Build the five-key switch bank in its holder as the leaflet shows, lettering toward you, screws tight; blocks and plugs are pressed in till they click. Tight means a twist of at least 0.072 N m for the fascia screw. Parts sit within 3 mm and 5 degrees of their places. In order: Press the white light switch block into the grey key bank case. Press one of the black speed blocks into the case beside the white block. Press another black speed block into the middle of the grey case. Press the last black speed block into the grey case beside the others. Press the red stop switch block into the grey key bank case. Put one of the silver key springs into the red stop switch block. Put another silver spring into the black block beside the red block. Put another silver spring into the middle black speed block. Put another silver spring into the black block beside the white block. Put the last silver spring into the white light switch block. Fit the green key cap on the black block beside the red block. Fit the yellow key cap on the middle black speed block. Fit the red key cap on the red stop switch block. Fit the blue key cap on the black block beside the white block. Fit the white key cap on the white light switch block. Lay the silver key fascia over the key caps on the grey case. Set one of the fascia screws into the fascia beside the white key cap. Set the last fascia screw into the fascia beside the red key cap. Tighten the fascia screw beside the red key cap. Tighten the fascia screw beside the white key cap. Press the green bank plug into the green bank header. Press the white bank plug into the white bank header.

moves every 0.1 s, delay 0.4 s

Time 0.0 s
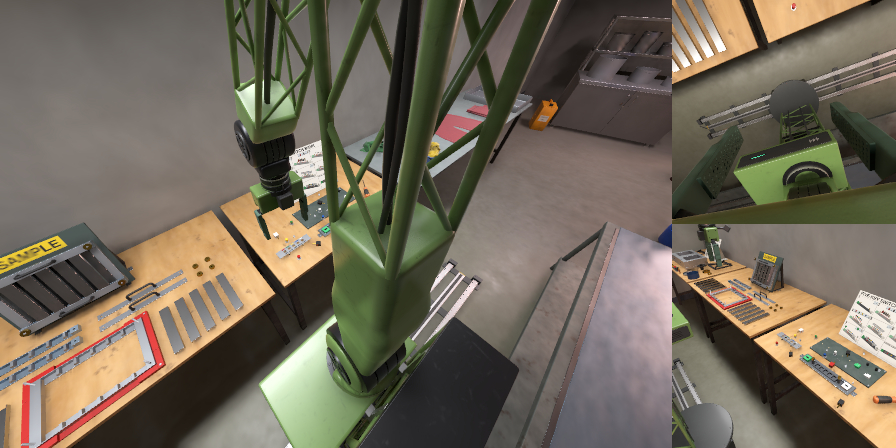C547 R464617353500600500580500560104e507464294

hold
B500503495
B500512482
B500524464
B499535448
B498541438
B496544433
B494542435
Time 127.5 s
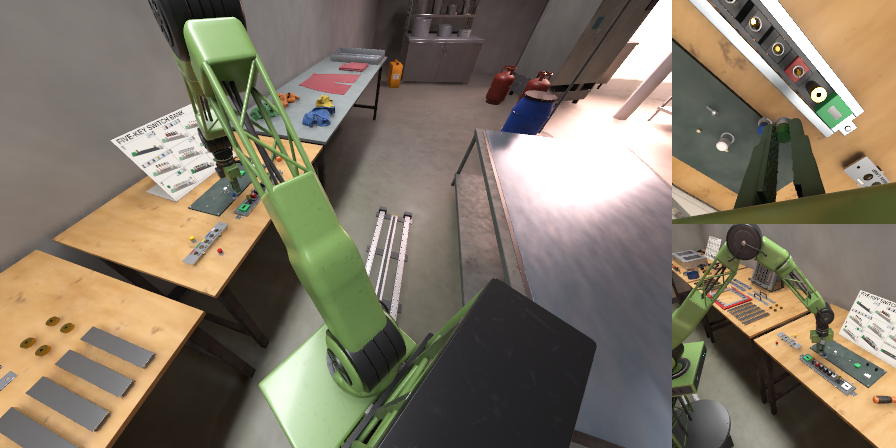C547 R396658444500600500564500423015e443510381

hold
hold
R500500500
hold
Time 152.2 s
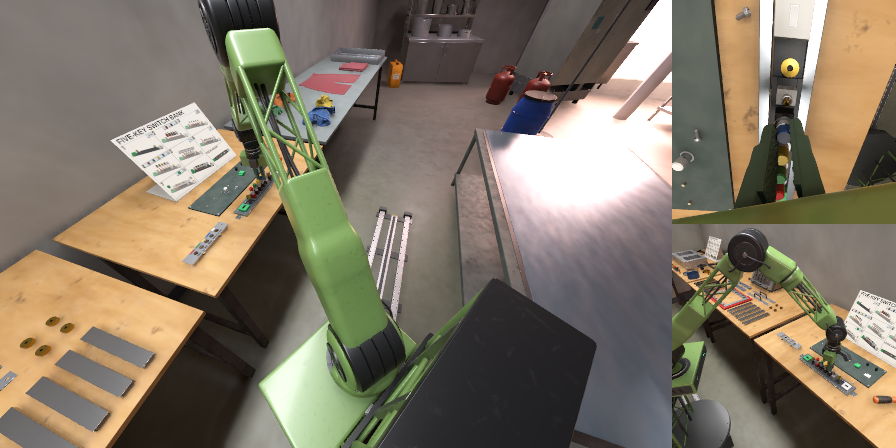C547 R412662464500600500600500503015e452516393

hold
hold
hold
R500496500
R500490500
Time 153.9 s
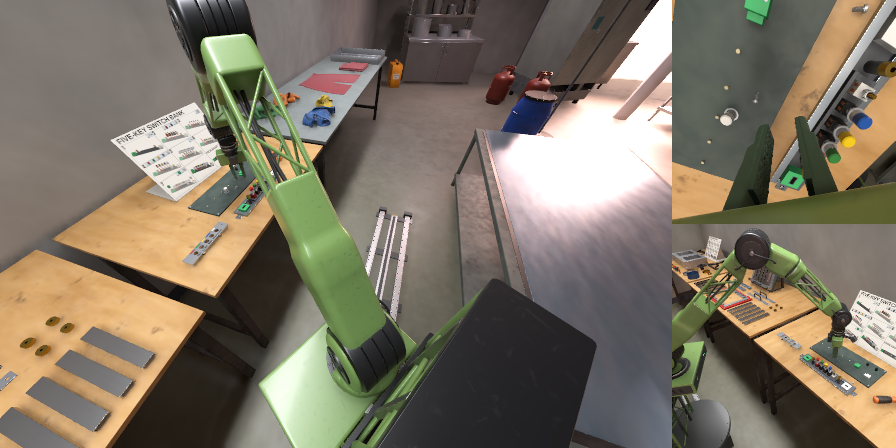C547 R388657460500600499590500543026e441518388

R491504496
hold
R500499500500500501500
hold
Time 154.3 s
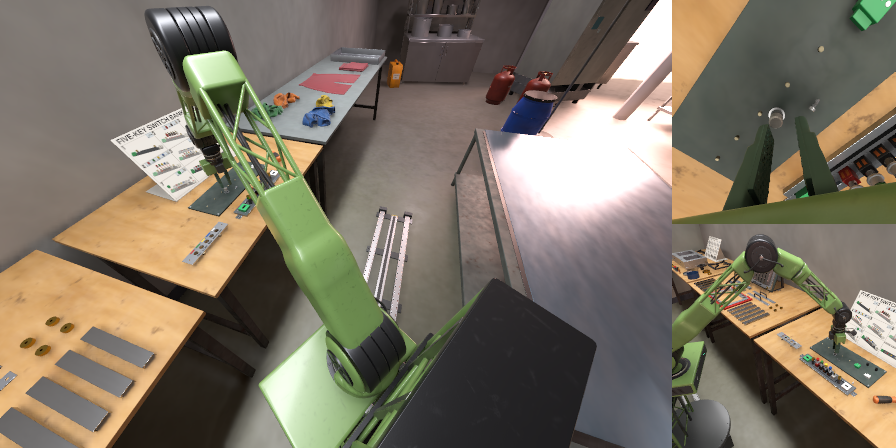C547 R372663455500600500576500565026e429525387

R500500500
R500501500
R500504500
R500507500
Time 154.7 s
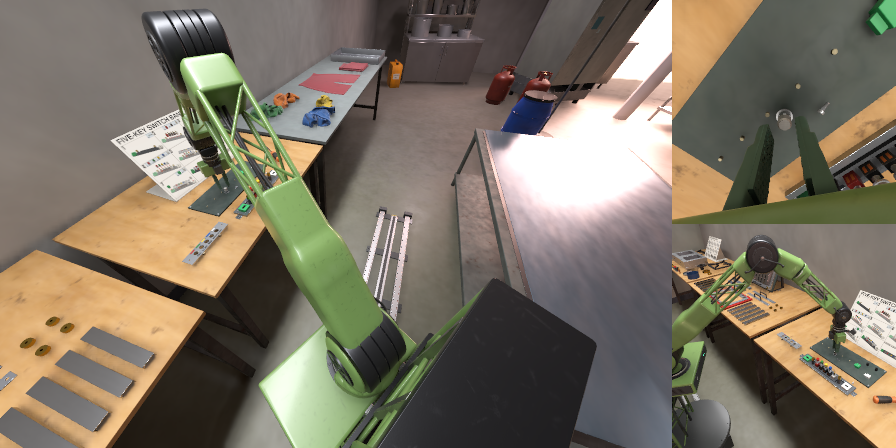C547 R371664455500600500574500567026e428526387

R500512500
R500514500
R500511500
R500507500
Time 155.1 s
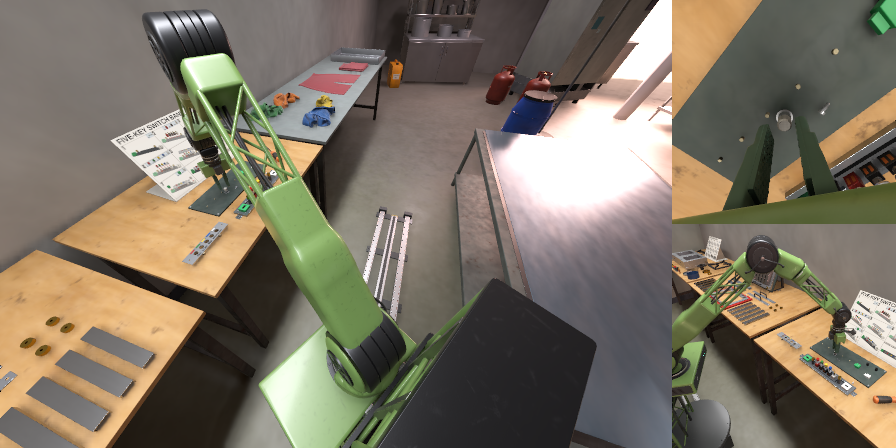C547 R371665455500600500574500567026e428526387

hold
hold
hold
R500500500500500500483
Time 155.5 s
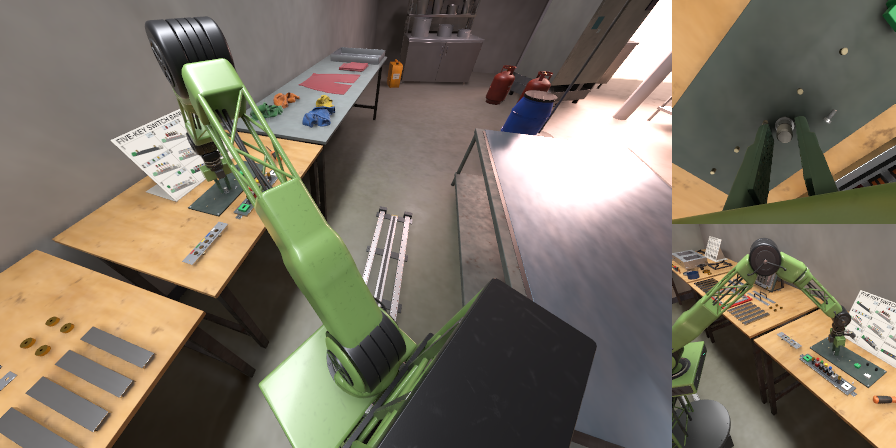C547 R371670455500600500574500567026e426529389

hold
hold
hold
hold
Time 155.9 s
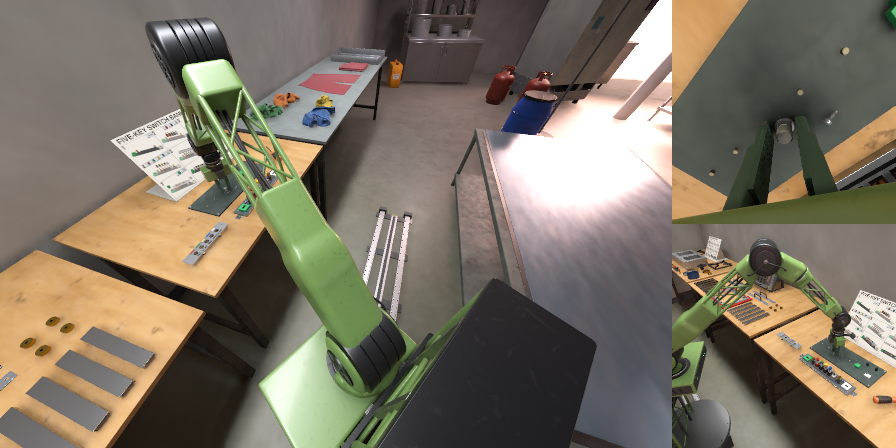C547 R371670455500600500574500567024e426529389

hold
hold
hold
hold
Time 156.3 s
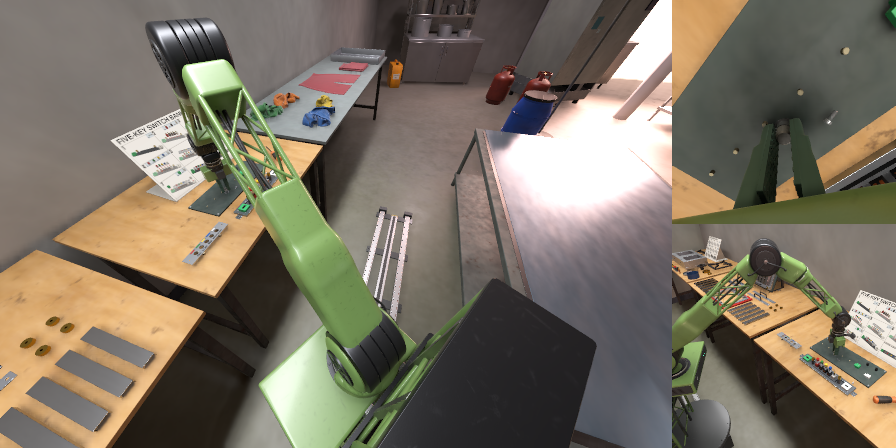C547 R371670455500600500574500567015e426529389

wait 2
R503497501500502500500
R507493503500505500500
R516488506500511500500
R525485510500517500500
R535482514500523500500
R540482515500528500500
R543484516499530499500
R544484517500530499500
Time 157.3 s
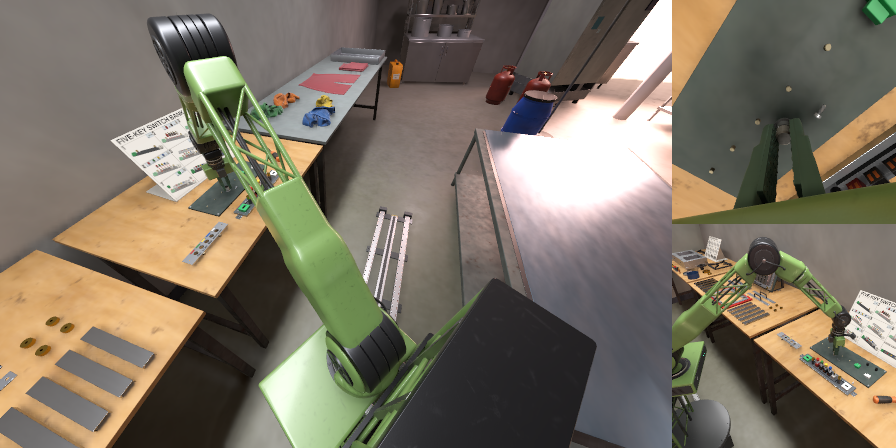C547 R376667456500600500581500558015e431525389

R544486517500530500500
R543488516500530500500
R538496514500527500500
R531504512500521499500
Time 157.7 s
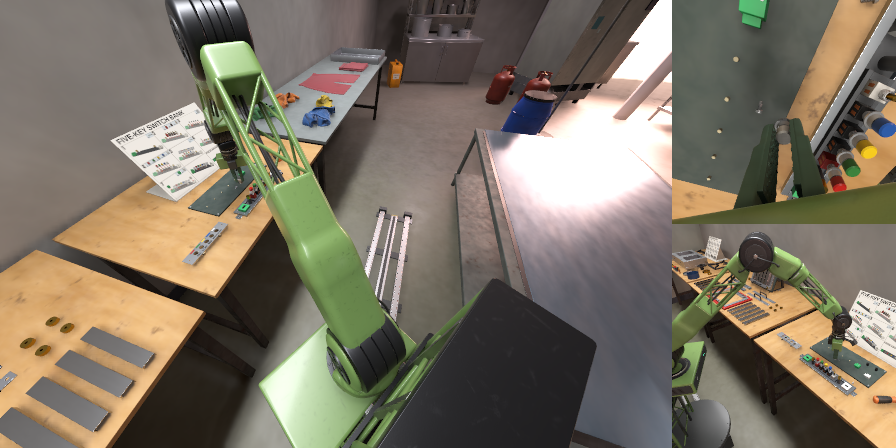C547 R390660462500600500597500526015e440520391

R520508508500514499500
R511508504500508500500
hold
R501502501
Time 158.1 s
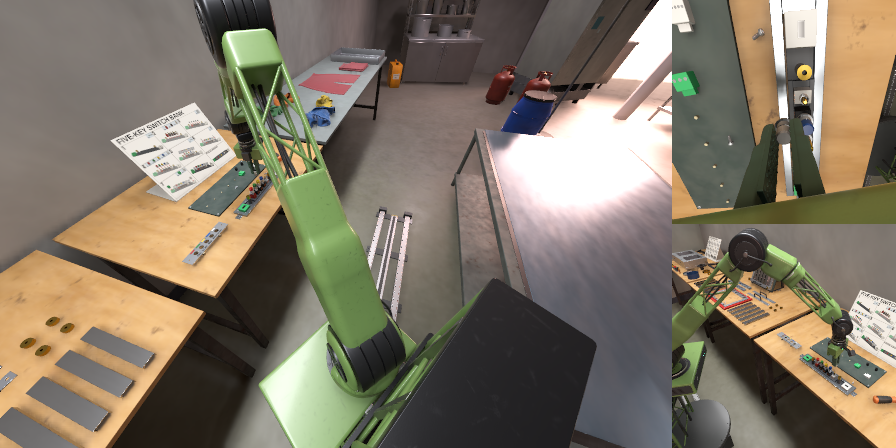C547 R408656469500600500599500483015e452516393

hold
hold
R500500499
R500502499
